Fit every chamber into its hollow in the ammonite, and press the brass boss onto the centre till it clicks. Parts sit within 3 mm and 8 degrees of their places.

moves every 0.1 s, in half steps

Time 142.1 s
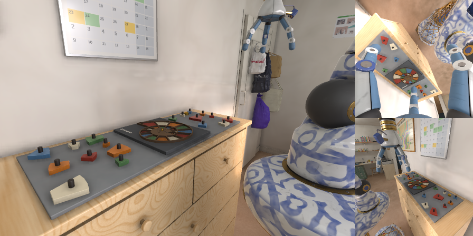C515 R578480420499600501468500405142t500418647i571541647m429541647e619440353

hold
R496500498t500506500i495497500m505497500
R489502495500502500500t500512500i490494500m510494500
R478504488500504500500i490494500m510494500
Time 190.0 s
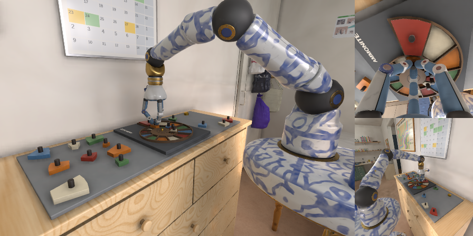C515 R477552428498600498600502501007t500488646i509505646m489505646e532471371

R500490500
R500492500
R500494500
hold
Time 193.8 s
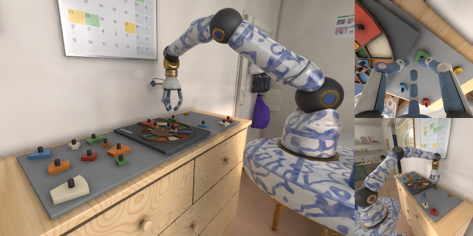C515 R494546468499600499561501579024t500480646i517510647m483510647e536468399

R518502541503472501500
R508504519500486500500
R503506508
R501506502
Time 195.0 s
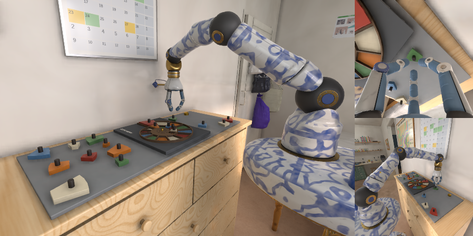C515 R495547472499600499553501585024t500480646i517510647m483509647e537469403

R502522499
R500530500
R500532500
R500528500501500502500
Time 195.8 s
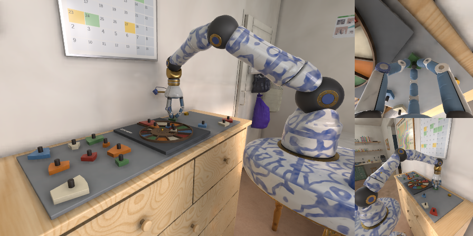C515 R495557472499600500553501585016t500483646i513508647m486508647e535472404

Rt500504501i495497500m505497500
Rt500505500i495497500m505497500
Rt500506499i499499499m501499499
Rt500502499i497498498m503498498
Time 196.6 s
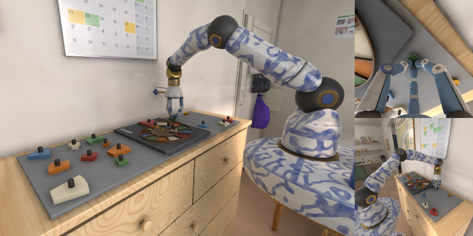C515 R495557472499600500553501585007t500488647i510505647m490505647e535471404

R498464489
R495452474
R487450448e506472455
R481456424
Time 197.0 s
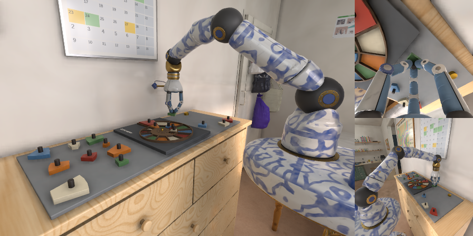C515 R494548466498600500553501585007t500488646i510505647m490505647e537467399

R474470400
R473482384499502498500
R470494376
R469498374500502500500
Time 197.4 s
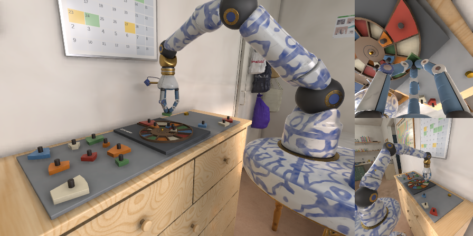C515 R488543443499600500554501584007t500488646i510505647m490505647e540460383

R469500374e516488422
R469498374
R468500377499502498500
R470500379
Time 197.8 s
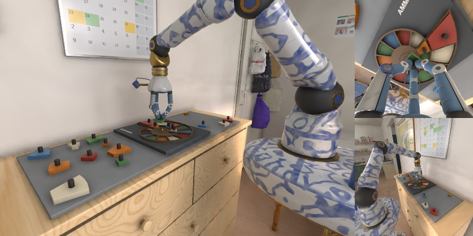C515 R482543417499600500554500584007t500488646i510505647m490505647e543458368

R475504397
R481510421498502501500
R488520453
R494526477
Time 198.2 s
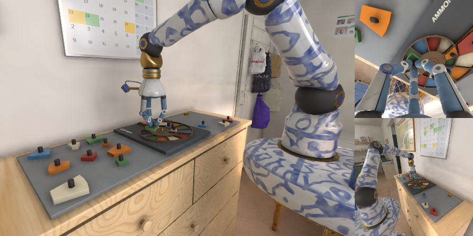C515 R478545401499600500555501583007t500488646i510505647m490505647e545458360

R497524492
R499518498
R501512502
R501506502
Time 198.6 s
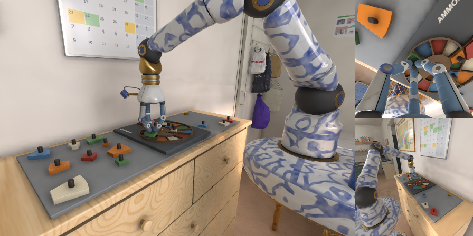C515 R477550399499600500555501583007t500488646i510505647m490505647e543460359

hold
hold
R500502500
R501506502501500497500
R501510502
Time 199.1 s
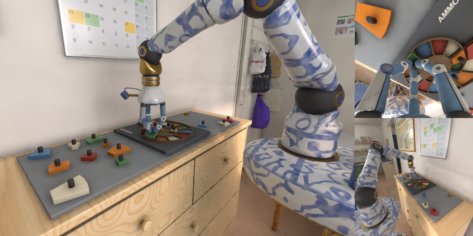C515 R477550399499600499555501583007t500488646i510505647m490505647e543460359

R499512503
R501510502
R500510500
R500508500
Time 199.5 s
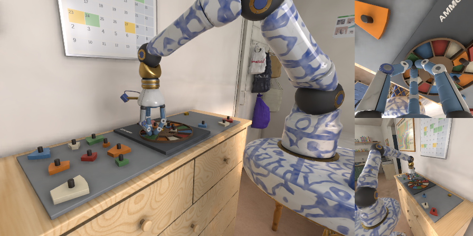C515 R477553399500600500555500583007t500488646i510505647m490505647e542461359

R500504500
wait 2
R500502500t500507497i490495495m510495494
R500504500t500503499i496498498m504498498
Rt500499500i501500500m499500500
Rt500499500i501501500m499501500
Rt500498500i502501500m498501500
Rt500498500i502501500m498501500
R500502500502500499500t500495500i505503500m495503500
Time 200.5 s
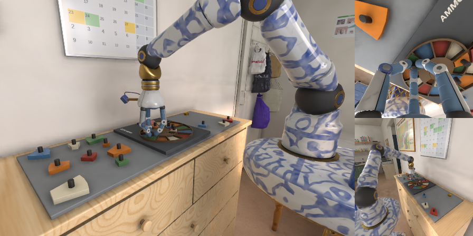C515 R477554399500600500555500583011t500486647i511506647m489506647e542461359

Rt500494500i506503500m494504500
R500498500t500493500i506504500m494504500
R500488500
R504474502t500496500i503502500
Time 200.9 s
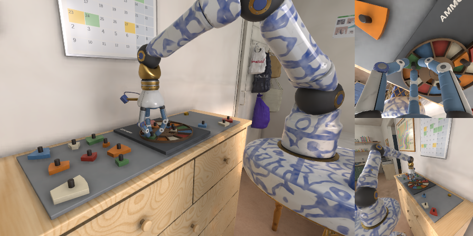C515 R477553399500600500555499583024t500479646i517510646m483510647e542461359

R512466507t500500501i501500500
R524466518t500501500e518480502
R543476532t500502500m501500500e523474506
R563488544i499500500e531468513
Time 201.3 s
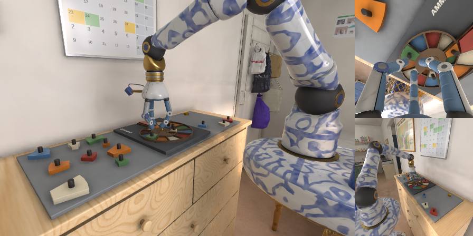C515 R482547403500600500555499583026t500479647i518510646m482511647e546457360

R585494559e538462521
R596498568500498500500e542460527
R600500570e541462533
R603500571e539464534
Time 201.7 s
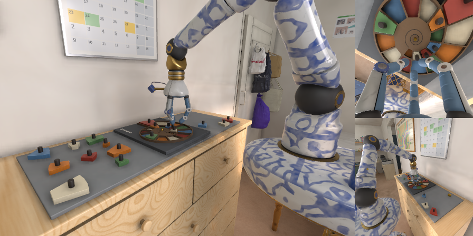C515 R501546416499600500555500584024t500480646i517510646m483510647e555449365

R603498571499498498500e539468537
R603498571e537472538
R600500570
R600500570502498499500
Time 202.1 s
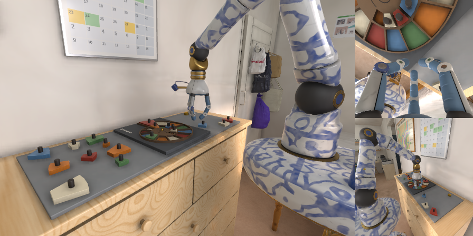C515 R522546431499600500554501584024t500480646i517510646m483510647e563442373

R601500572
R600500570
R600500570
R593498568500498500500
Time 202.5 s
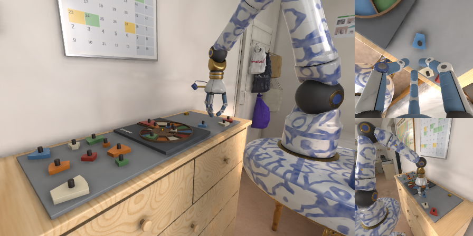C515 R543546445499600500553500585024t500480646i517510646m483510647e569439382

R578498556
R557500542e497502521
R533502524
R515502512
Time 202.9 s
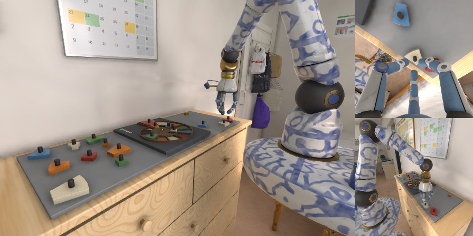C515 R555546454499600500552501585024t500480646i517510646m483510647e570439388

R505504504
R501506502
hold
R500502500
